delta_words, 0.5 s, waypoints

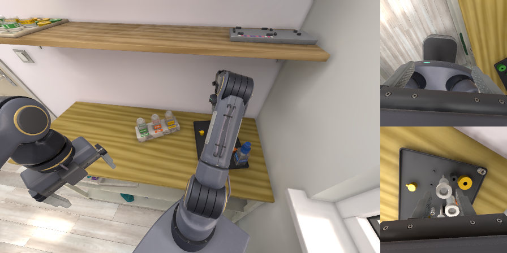R 171 577 663, 0 100 0, 92 0 38, 46. L -258 361 137, 0 100 0, 59 0 81, 110. Base. Head -54 47. Camera 730, 0 74 68, 100 0 0

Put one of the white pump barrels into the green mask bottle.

R right 1 down 19 away 1 close 16 L right 0 tipaway 0 B500500500 E501500
